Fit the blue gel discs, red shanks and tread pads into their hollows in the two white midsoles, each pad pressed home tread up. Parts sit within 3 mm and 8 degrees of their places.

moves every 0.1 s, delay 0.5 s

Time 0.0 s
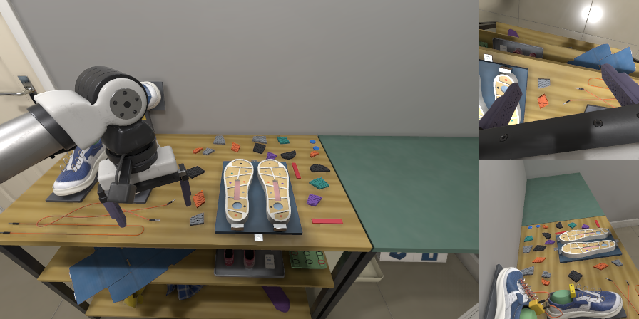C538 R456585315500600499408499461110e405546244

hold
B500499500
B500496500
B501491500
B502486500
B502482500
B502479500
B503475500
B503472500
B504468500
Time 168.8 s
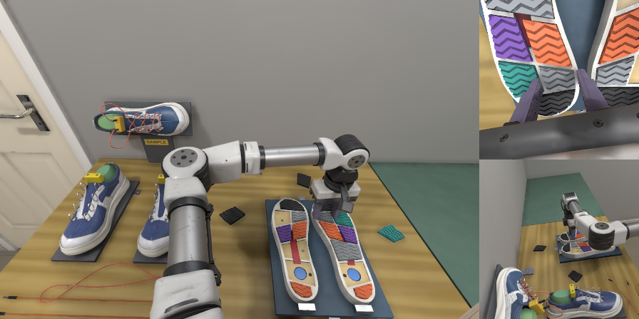C538 R559630347500600499400500492044e470574332

R500505500
R500506500
R500507500
R500510500
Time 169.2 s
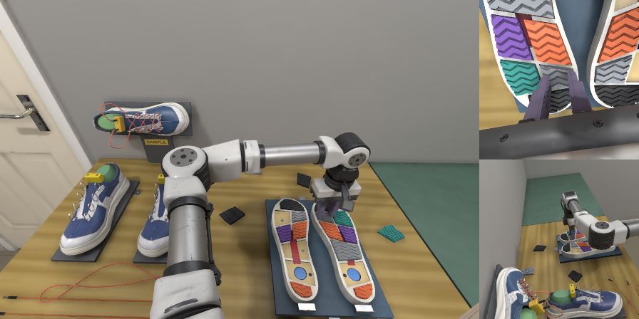C538 R559629347500600499400500492024e470573332

R500515500
R500519500
R499522501
hold
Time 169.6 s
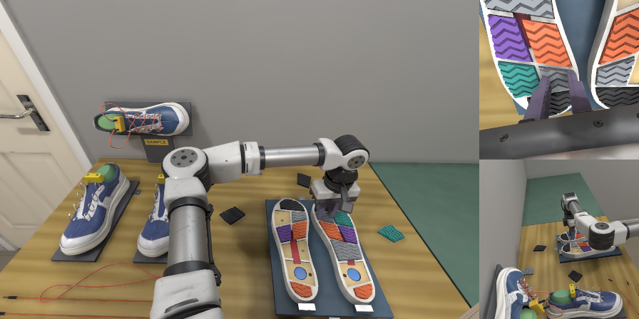C538 R559631347500600500400500492024e470574333

hold
R499517500
R499510501499499500500
R499500506499497500500
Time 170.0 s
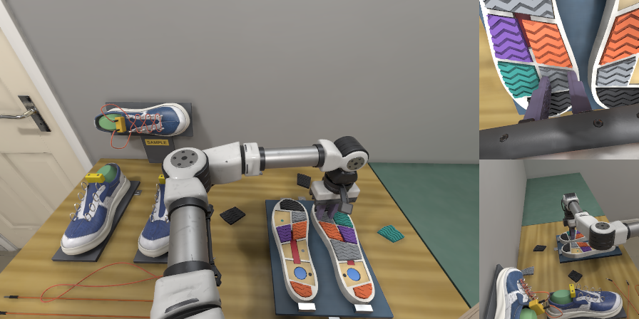C538 R560631348500600500400500492024e471574333

R499490515499492500500
R499486530500484500500
R499489542501476500540
R498495549500473500540
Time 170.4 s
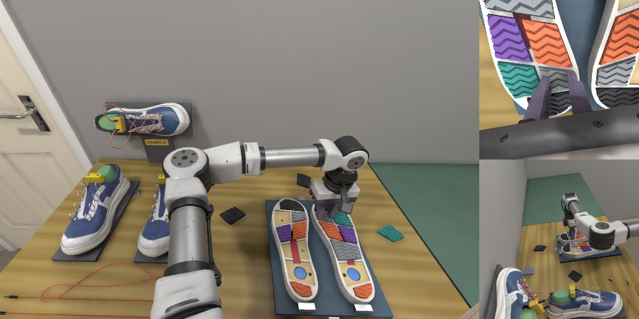C538 R560631348500600500400500492024e471574333

R498499550500473500540
R498501550501472500540
R498503549501472500540
R498508547501474500538
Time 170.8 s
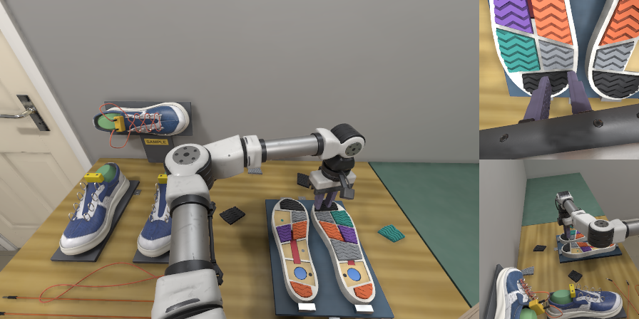C538 R559627356499600499403499474024e472572333

R498513543501477500500
R499517533501482500500
R499519522501488500500
R500517511500494500500
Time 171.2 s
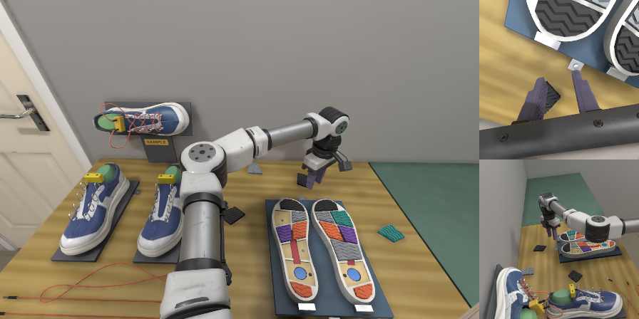C538 R558627378500600498423499437043e479571334

R500512504500498500500
hold
R500501500
hold
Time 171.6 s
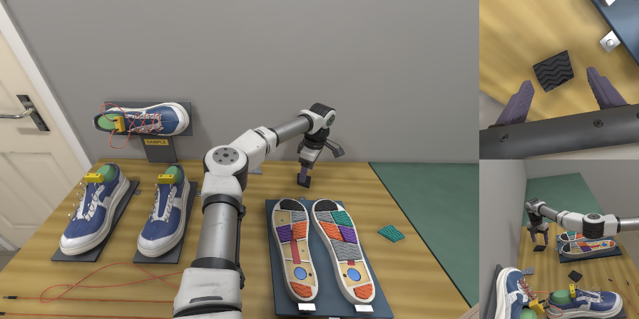C538 R558633394500600498446498416073e490574335

hold
R500504500
R499508500
R499509500
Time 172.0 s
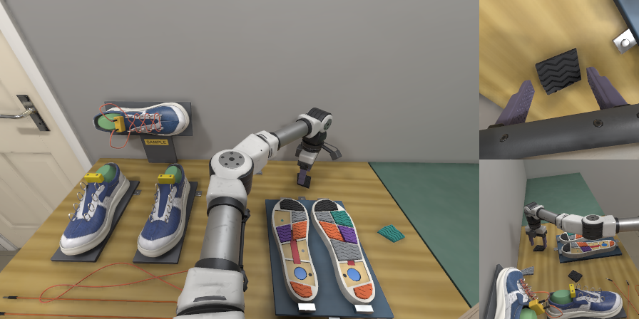C538 R558637396500600498449498414073e493577335

R500508500
R501505500
R500503500
hold
hold
